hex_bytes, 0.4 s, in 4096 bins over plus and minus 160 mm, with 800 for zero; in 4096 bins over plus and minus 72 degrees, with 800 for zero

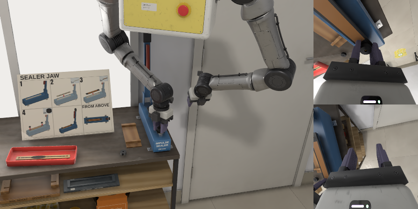R 206 825 1509, -13 82 56, 98 0 22, 52. L 40 875 1352, 0 100 0, 80 0 -59, 27. Base. Camera 979, 1 49 87, 100 -3 0

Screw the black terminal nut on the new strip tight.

80080080080080080072C8008008008008007F9894800800800
